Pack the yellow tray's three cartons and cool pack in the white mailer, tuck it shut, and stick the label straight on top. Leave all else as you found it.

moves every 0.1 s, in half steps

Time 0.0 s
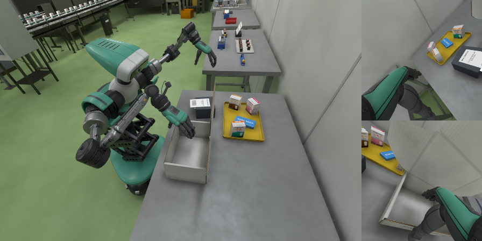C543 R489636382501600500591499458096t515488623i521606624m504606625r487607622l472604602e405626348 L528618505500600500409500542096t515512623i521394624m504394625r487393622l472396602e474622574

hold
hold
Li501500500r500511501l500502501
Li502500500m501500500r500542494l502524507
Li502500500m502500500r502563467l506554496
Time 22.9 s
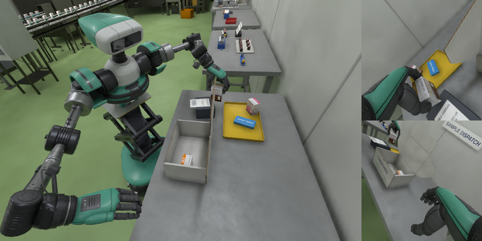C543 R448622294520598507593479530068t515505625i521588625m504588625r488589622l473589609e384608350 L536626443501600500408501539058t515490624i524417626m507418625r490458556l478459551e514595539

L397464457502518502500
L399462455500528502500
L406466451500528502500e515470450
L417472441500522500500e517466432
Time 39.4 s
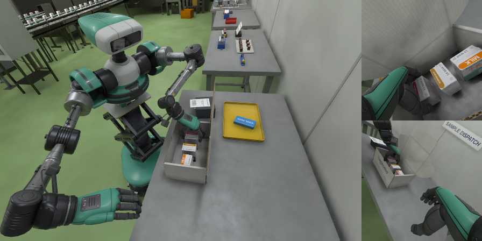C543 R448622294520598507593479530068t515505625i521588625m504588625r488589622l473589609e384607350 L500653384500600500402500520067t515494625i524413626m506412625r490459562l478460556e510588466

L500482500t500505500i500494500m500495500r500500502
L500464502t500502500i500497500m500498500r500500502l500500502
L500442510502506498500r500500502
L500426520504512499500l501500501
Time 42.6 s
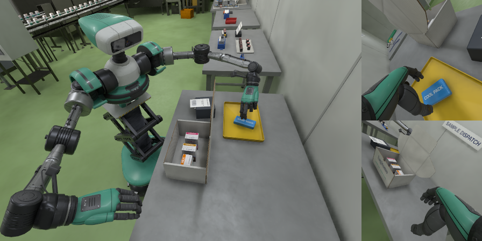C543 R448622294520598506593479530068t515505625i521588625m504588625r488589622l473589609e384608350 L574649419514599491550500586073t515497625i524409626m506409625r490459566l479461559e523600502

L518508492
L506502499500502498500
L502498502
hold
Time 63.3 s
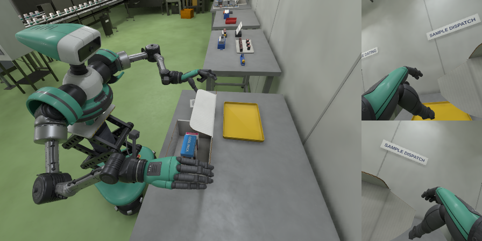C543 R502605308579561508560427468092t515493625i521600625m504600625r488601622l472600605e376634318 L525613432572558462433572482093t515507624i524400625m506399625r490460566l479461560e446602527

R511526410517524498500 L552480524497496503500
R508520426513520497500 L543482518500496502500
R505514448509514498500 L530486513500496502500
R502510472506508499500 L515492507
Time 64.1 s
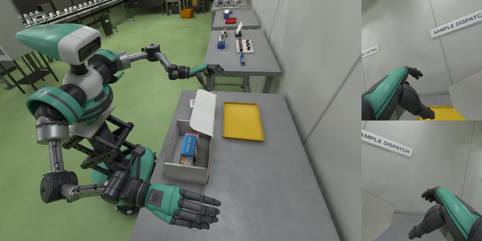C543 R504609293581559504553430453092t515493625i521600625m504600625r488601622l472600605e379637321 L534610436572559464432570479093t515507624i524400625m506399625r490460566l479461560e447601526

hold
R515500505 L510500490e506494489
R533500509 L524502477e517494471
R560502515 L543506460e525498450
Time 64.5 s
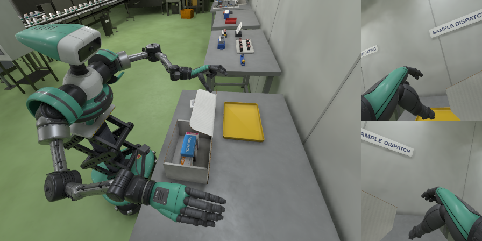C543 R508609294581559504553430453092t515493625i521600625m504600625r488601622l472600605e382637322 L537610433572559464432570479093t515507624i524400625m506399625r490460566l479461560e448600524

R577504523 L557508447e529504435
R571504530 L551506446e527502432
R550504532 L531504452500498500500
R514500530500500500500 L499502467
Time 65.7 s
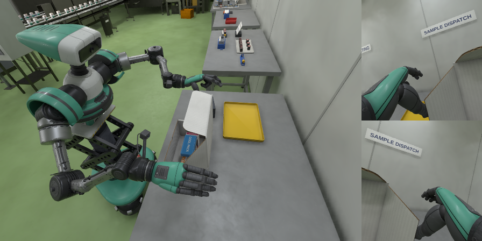C543 R505613313577563509560434455091t516494624i521600625m504600625r488601622l472600605e381643325 L526614417567563461427566483092t517507625i524400625m506399625r490460566l479461560e453601514

R485512540507478522500e485466474 L470514469503520525500
R491510539507474524500t502498500 L476512468502524527500
R498510536509474526500 L484512470502526527500t501500500
R503504531509474526500 L490504471505526526500t500501499
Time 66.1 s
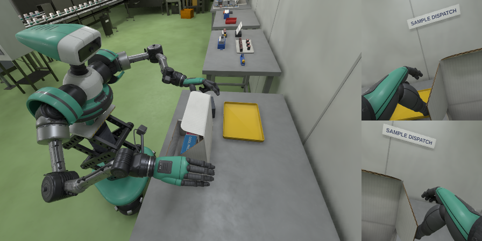C543 R503616321561575525578449464092t516493624i521600625m504600625r488601622l472600605e381636321 L521617410546575452414551498091t518505625i524400625m506399625r490460566l479461560e452599515

R506500530507472526500 L494500472505528526500t499502499
R507494532507470524500t501499500 L492494470503530525500
R507490534507470522500 L493492468501530525500t500503499
R509490535506470520500 L495492466501530523500
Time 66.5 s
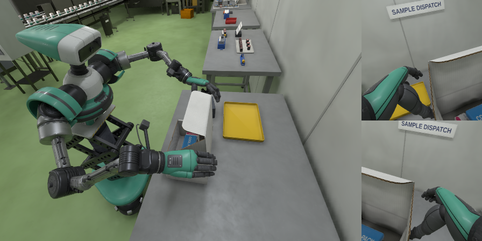C543 R504615328540582540591465480092t515493624i521600625m504600625r488601622l472600605e390630322 L519617403521582447408535519092t515507624i524400625m506399625r490460566l479461560e453595513

R509492533506468520500 L495492466502530521500
R509494535508468518500 L493494466500532520500t502502500e506486473
R506496538509468516500 L491496465498532520500
R502498537509468516500 L489498467498532518500t502501500
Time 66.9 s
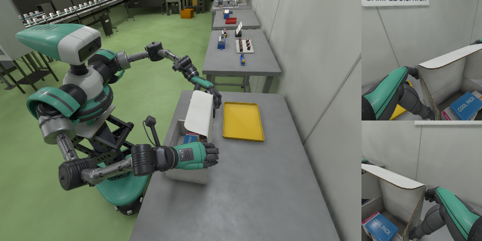C543 R505615336518584552597478502093t515493624i521600625m504600625r488601622l472600605e401624326 L517616396497584445411522540094t514508624i524400625m506399625r490460566l479461560e454593507

R497500534507470514500 L482504469499530516500
R487506530506478510500 L474508478497524512500t502499500
R474516523505486507500 L464516486498516508500t503498501
R462524514503494505500t503501501 L456524496499508504500
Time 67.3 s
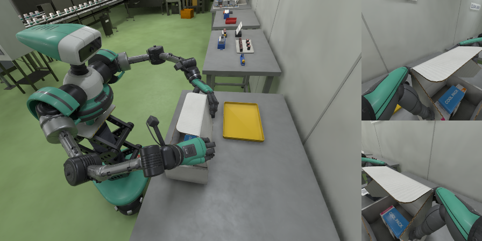C543 R501617341504582557598484515094t515492624i521600625m504600625r488601622l472600605e405622328 L511618392482582446416516552094t515508624i524399625m506399625r490460566l479461560e455596503

R458530507 L454532506t503498501i500501501
R456534503t503502501 L456538513e492504535
R457536499 L461540518
R458536495t501502500 L465538521
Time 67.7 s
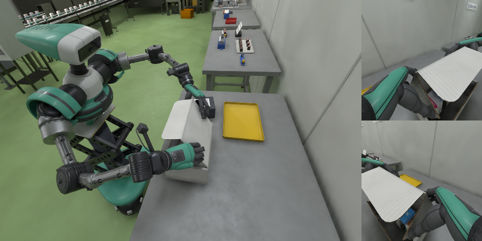C543 R493624342505582557597484515095t516493625i521602625m504602625r488601622l472600605e396629325 L503626395482582445417517553095t516507624i524397625m507397625r490460566l479461560e454598510

R463534492i500497501 L469534522502500502500t500496501m499503500
R473526492m500497500 L478526518t500492502i499505501m499505501r500500498l500500498
R481518494r499498500 L486518509i499504501r500500497
R490510498t499499500i500501500m499496501r499497500 L493510505r500500497l500500497
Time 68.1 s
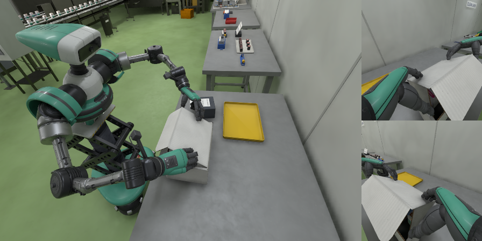C543 R487629341505582557597484515092t517494624i521599625m504602625r488604621l472600605e390633323 L498631398481582446417516553086t515501626i523402626m507397625r490460564l479461558e452600515

Ri500501500r499496500 Lr500500497
Rm499496501r499495501 Lr500500497l500500498
Rt499500500 Lr500499498l500499498
R498500498t499498500i500502500m499498500r499498501l500502499 L500498500
R501494494r499498501 L503492503t500502500i500499500m499503500r500500501l501500500
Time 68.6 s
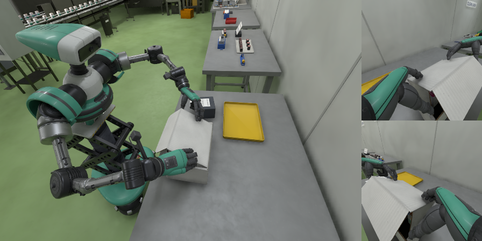C543 R487629341504582557597484516094t515492624i521601625m504601625r488603621l472601604e389633323 L498631398481582446417516553085t515500626i523403627m507398626r490459561l478460555e452600515

R506486489m500499500 L511482506t500506499i500497499m499501500r500500502l501501503
R514470481 L520468513t500508498i500496499m500499500r500499504l500501504
R519458471m500501500 L528458521m500498500r500499503
R519446461m500501500r500501500 L534446532r500500502
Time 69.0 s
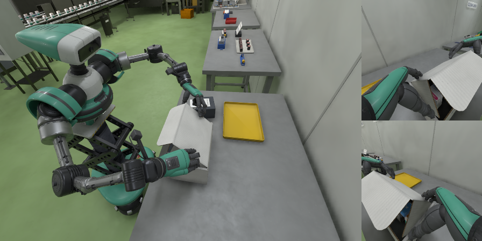C543 R490624337504582557598485515095t515491624i521603625m504601625r487601622l472602604e394629323 L502625400481582446417516553094t515507625i523398626m506398626r490459564l478461559e452599515

R516438454498500500500t500504500i500499500m500497500r501498500l500498501 L534438542500498498500t500499500i500502500m500502500r500501502e495478513
R509434459494502499500t500509500i500493500m500491500r501493500l500494503 L526446549501496494500t500492500i500508500m500508500r500501501e488476526
R500434473491506496500t500511500i500489500m500490500r500490500l500491504 L516464551503490488500t500488500i500511500m500511500
R486436497483512492500t500506501i500498500m500499500r500495500l500495502 L501488549504484480500t500489500i501510500m500511500
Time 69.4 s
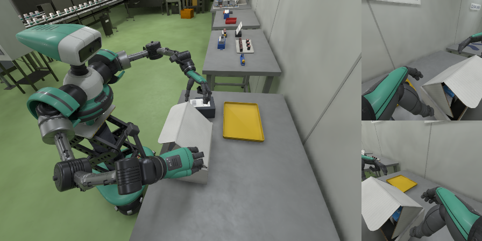C543 R492611328506584554598484514079t515500624i521595626m504593625r488594622l472596607e399619323 L508615410487583446415519550079t515500625i523407626m506406626r490460566l478461559e450595520

R477442522477518491500t501520501i500491501m500495500r500497500l501496501 L488510545507480477500t500490500i501510500m500512500
R472444535474520490500t500501500i500497500m500498500l501500500 L481524541508478473500t499489500i500510500m500512500
R471448541473520492500t500508500i500496500m500497500l500499501e468488479 L479526538506476471500t500489500i500510500m500512500
R475456548473518492500t499492499i500501499 L479530538506476471500t500490500i500511500m500512500
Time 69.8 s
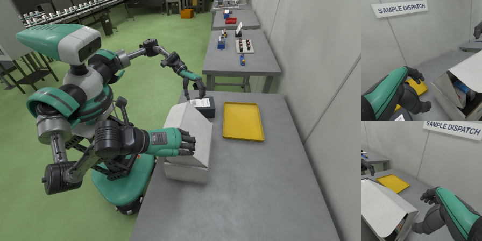C543 R487600334518591537598479504066t515509625i521590626m504590625r487591622l473593608e393618319 L506619419511586450413533537051t515486625i524419626m506421626r490460566l478461559e444594530

R483466558475518491500 L479530538506476473500t500491500i500512500m500512500
R496482573475518491500t500494499 L481530539506476473500t500490500i500506500m500506500
R505498587475518491500 L482530537508476471500t500497500i500506500m500504500
R513508597477516491500 L482530537508476471500t500496500
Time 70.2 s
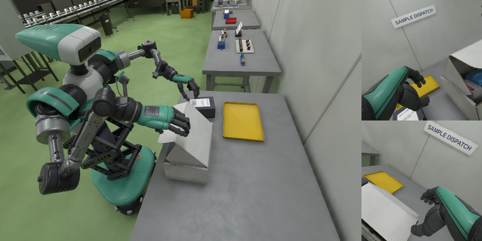C543 R486596348527595516596473495071t515504624i521590625m504590625r487591622l472592608e394616319 L503625428537583458416549524030t515476625i524430626m506431626r490460566l478461559e440600536

R517512600479514493500 L482530537506476471500t500497499i500504499m500503499
R517512592481514494500 L484530537506476471500i500501500m500501500
R513510579483512494500 L484532537508476471500t500499500e497520503
R509506553487508495500 L482532537508476471500i500499500m500499500
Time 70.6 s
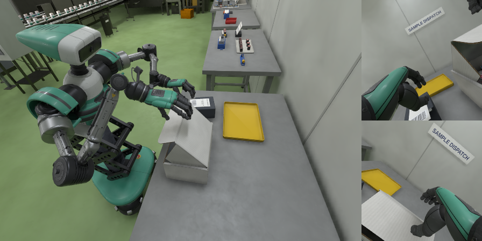C543 R490598366533594500594467490072t515503624i521590625m504590625r488591622l472592608e403616325 L500631436560575470425565513025t515473624i524433626m506433626r490460566l478461559e438605538

R504504529493504496500 L482530537506476471500
R502502511 L482530535506476471500
L482532535508476471500
R500500500 L484532533508476471500
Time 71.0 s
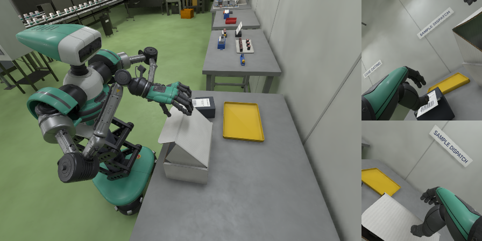C543 R490599370534594496593465489072t515503624i521590625m504590625r488591622l472592608e406616326 L497637444578561486439579505026t515474625i524433625m506433625r490460566l478461559e438612537

L485528531506478475500
L489522524504484480500
L493514515503488486500
L496506507
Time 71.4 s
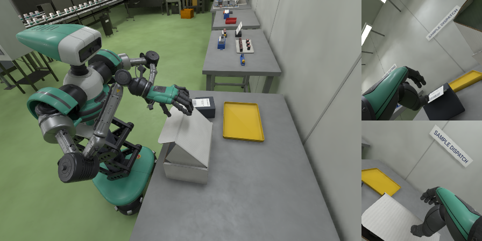C543 R491599370534594496593466489072t515503624i521590625m504590625r488591622l472592608e406616326 L495641450587549498451587501026t515474625i524433625m506433625r490460566l478461559e439617534

hold
hold
L500500500
R498502500t500498500i500502500m500502500r500502500l500502499
R496510499500502502500t500497500i500503500m500503500r500503500l500503499
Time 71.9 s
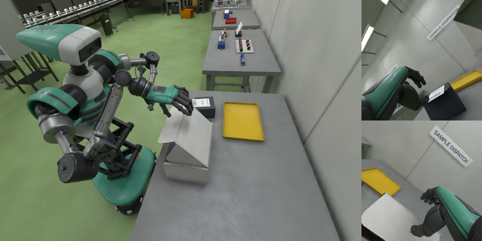C543 R490599370534594496593466489074t515503624i521591625m504591625r487592622l472592608e406616326 L495642451588548499452588500026t515474625i524433625m506433625r490460566l478461559e439617534

R495522497
R491540496501502504500
R491556496502502509500
R497568495501502515500
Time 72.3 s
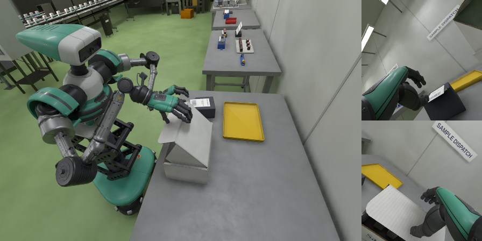C543 R489609369530595496595470487077t515501624i521593625m504593625r487594622l472595607e403619325 L495642451588548499452588500026t515474625i524433625m506433625r490460566l478461559e439618534

R507570495502500517500
R515570495502500517500
R519566496501500513500
R515560497500500502500e486518497
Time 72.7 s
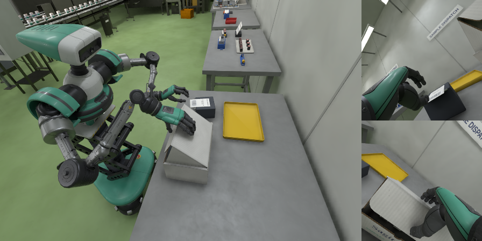C543 R491623368519598497597480487079t515499624i521593625m504593625r487594622l472595607e402624326 L495642451588548499452588500026t515474625i524433625m506433625r490460566l478461559e439617534

R509552498500500492500e474520490
R500544498499500485500
R494534499497500485500
R492524500498500489500
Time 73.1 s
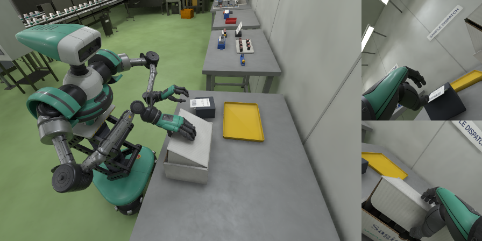C543 R491631368528596496595471488081t515498624i521594625m504594625r487594622l472595607e396628324 L494642451588548499452588500026t515474625i524433625m506433625r490460566l478461559e439617534

R491518502t499503501
R491514502501500504500t499504501
R489512502501500513500t499502501i500501501m500502500r500503500l500503499
R488510499503500523500t499498501i500504501m500505500r500506500l500505498
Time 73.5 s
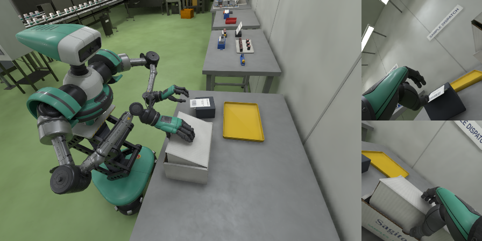C543 R489633369525597497596475487086t515497625i521598625m504598625r487596622l472596607e394629323 L494642451588548499452588500026t515474625i524433625m506433625r490460566l478461559e439617534

R482510496504500529500t500499500m500502500r500504499l500503498
R475512492504500536500t500495499i500504499m500505500r500506499l500505498
R471512492504500536500t501495499i499503499m500503500r500504500
R472514496503500531500
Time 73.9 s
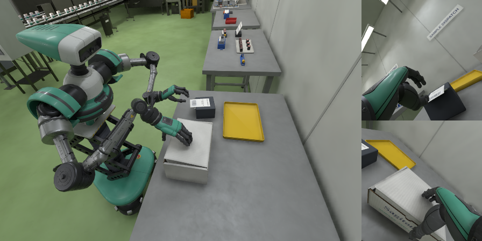C543 R484635368503600500599497487096t515492624i521604624m504607624r487603622l472601604e398627324 L495642451587548499452588500026t515474625i524433625m506433625r490460566l478461559e439617534

R478514499503500523500m500498501
R485516501501500515500i500499501m500495502
R492512500500500508500m500494502
Rm500493502
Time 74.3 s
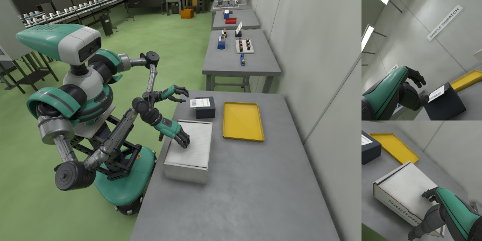C543 R481637368495600500599505487096t515491624i521603625m504609624r487603622l472602604e399626325 L494642451588548499452588500026t515474625i524433625m506433625r490460566l478461559e439617534

Rm500491502
Ri500499500m500490502
Rm500489502
Rm500488502
R498496498m500487502 L500508498500500498500
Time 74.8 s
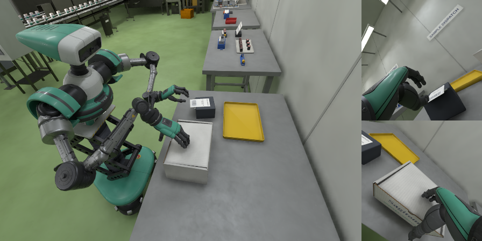C543 R481637368495600500599505487096t515491624i521602625m504607625r487603622l472602604e399626325 L495642451588548499452588500026t515474625i524433625m506433625r490460566l478461559e439617534

R500484492m500486502 L500518498501500494500
R508470475501494504500 L500530498500500492500
R516460456502488502500m500503499 L504534499500502490500e505512487
R524466436500480500500m500507499 L511530498
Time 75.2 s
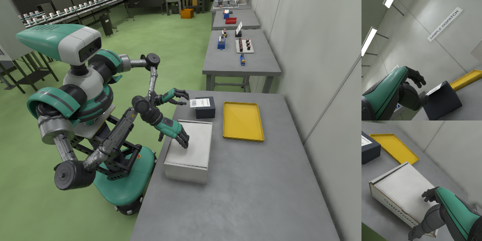C543 R482632363493600501599507491092t515491624i521602625m504595626r487603622l472602604e399624324 L495647450590544498456590501026t515474625i524433625m506433625r490460566l478461559e440620532

R532478421500472500500m500507499 L519518498501500496500
R536488412500470500500 L521512498
R536488410500470500500 L522508501
R533490413500470500500 L522508501
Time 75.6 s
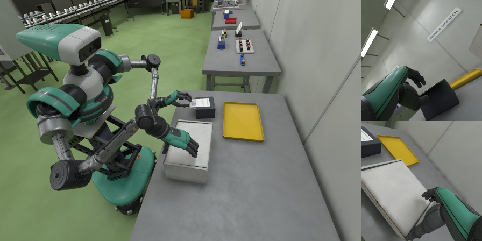C543 R489628345492600499599508512096t515491624i521602625m504602625r487603622l472602604e399620323 L499650450591542499458591501026t515474625i524433625m506433625r490460566l478461559e441621531

R529490422500472500500 L518506500
R523494442498478500500 L515504499
R514494462498486500500 L508502500
R506498481 L504502501
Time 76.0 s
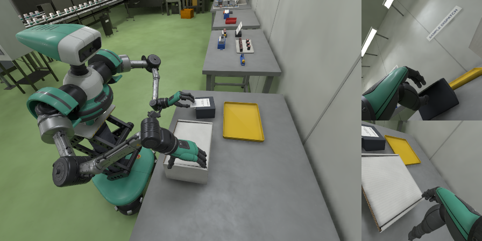C543 R494627332492600497596509527096t515491624i521602625m504602625r487603622l472602604e402616324 L503651450591542498458591501026t515474625i524433625m506433625r490460566l478461559e441621530

hold
hold
Lt500496500i500503500m500503500
Lt500494500i500505500m500505500
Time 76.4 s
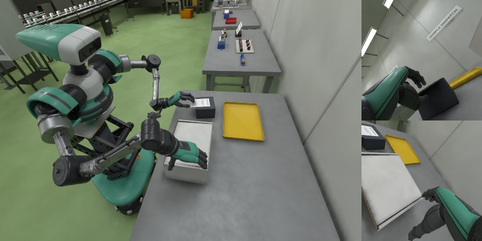C543 R494627331492600497596508528096t515491624i521602625m504602625r487603622l472602604e402616324 L503652450591542498458591501022t515472625i524434625m506434625r490460566l478461559e441621530

Li500505500m500505500
Lt500495500i500505500m500505500
Lt500495500i500505500m500505500
Lt500495500i500505500m500505500
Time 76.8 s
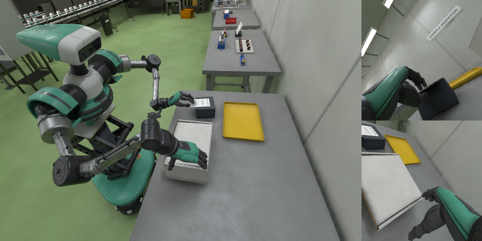C543 R494627331492600497596508528096t515491624i521602625m504602625r487603622l472602604e402616324 L503652450591542498458591501009t515465625i524441626m506441625r490460566l478461559e441621530

Lt500495500i500505500m500505500
Lt500495500i500506500m500505500
L500500500t500495500i500501500m500500499
Lt500498499i499502499m500502499
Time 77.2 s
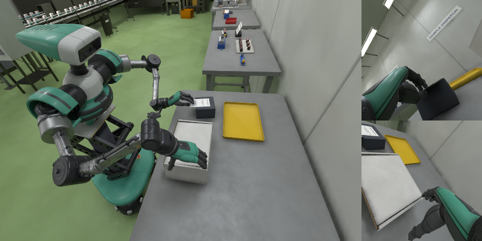C543 R494627331492600497596508528096t515491624i521602625m504602625r487603622l472602604e402616324 L503651450591542498458591501001t515460625i524443626m506443625r490460566l478461559e441621530

Lt500495498i499504498m500504498r500500499
Lt501492497i498507498m500506498r500500497l501500497
Lt501491496i498507497m499506497
Lr500500497
Lr500500497l501499498
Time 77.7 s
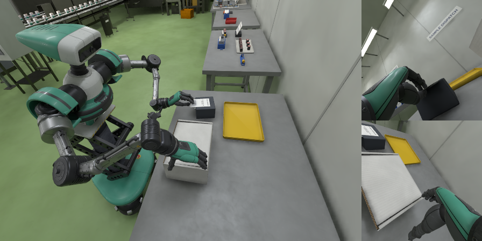C543 R494627331492600497596508528096t515491624i521602625m504602625r487603622l472602604e402616324 L503651450591542498458591501000t515458623i523444625m506444625r490460563l479461556e441621530

R500498500500498500500 Lt501492497i499506498r500500497l501499498
R500498500500494500500 L498498502m500506498r500500497l500500498
R500498502500488500500 L496492501r500500497l500500498
R500498502500480500500 L496482501
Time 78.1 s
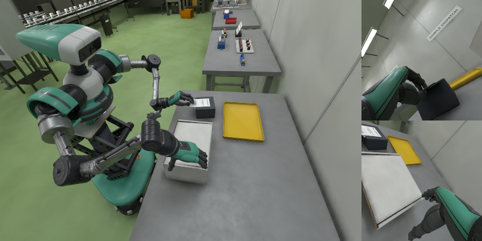C543 R494627331492600497594509532096t515491624i521602625m504602625r487603622l472602604e403616324 L503651450591542498458591501000t515458623i523445625m506445625r490460559l479460554e441621530

R500498500500472500500 L494472499r500499498l500499498
R500498500500466500500 L491456496e501480506
R498498500500464500500 L491442494e503474507
R500498502500464502500 L494428490500502500500t500493498r499499499l500499499e502470509
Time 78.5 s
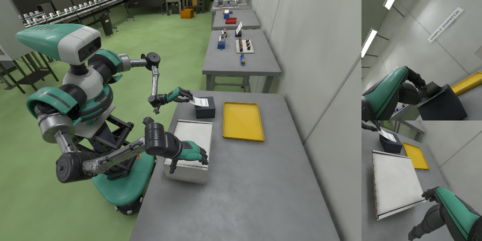C543 R494627331493600495585509552096t515491624i521602625m504602625r487603622l472602604e405614326 L502642449591542498458591501000t515457623i523446625m506446625r491459557l479459552e441617531

R500500502500464502500 L493422484500504500500e502472509
R500500502500464502500 L492416482498506500500e503470507
R500500500500466500500 L487418477500508500500r500498499e503470503
R500500500500472500500 L486430462500508500500e513476488
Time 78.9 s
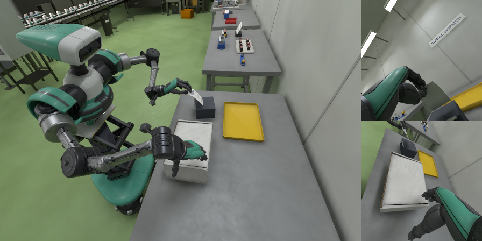C543 R494627331493599492568510572096t515491624i521602625m504602625r487603622l472602604e410611329 L500626445590542495458591503000t515457623i523446625m506446625r490458556l478458551e442611533

R500496500500478500500 L486444444500508500500e526486467
R500500500500486502500 L489468422500508500500e538498439
L490488404500506500500e545506416
R500500498500498500500 L491496392498506498500e544508401
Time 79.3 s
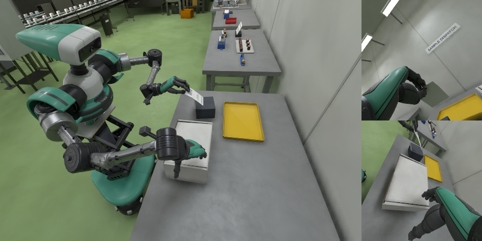C543 R495627331494599492560511579096t515491624i521602625m504602625r487603622l472602604e412609331 L498618430590543490458591505000t515457623i523446625m506446625r490457556l478458551e449610521

L488500387500506498500e537512396
L488500387500506500500e527512395
L490500389500506500500e518510398
L490500389500506500500e510506398
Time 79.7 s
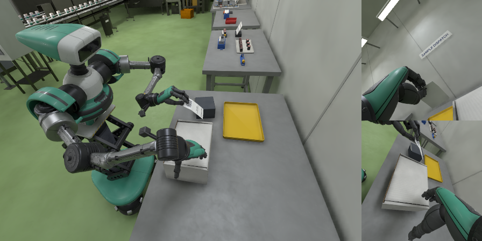C543 R495627331494599492559510580096t515491624i521602625m504602625r487603622l472602604e412608331 L496618406590542486459591506000t515457623i523446625m506446625r490457556l478458551e455612499

L488502389500508500500e503506400
L488500389500508500500e497506401
L489502391500506500500e488506403
L488510403500506500500e484508415
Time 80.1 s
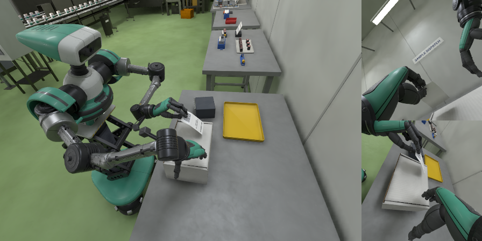C543 R495627331494599492559511580096t515491624i521602625m504602625r487603622l472602604e412609331 L493619382589542483459591509000t515457623i523446625m506446625r490457556l478458551e455614477

L487520421498506500500e480512432
R498500502 L486540454e485520458
L484552480
L484560497
